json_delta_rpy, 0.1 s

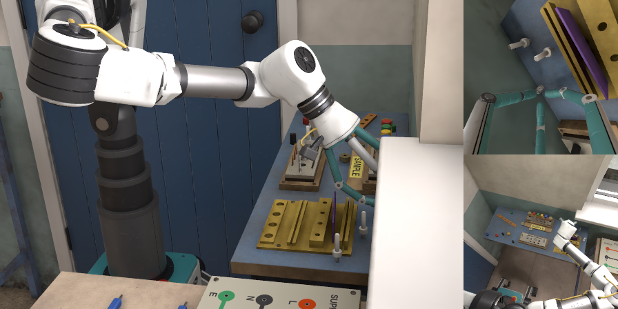R 669 -315 45, 59 0 -81, -41 86 -29, 18, tips 0 -15 199, 13 8 200, -13 7 199. Base. Camera 668 -1287 569, -25 88 -41, 97 25 -7

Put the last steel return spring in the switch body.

{}
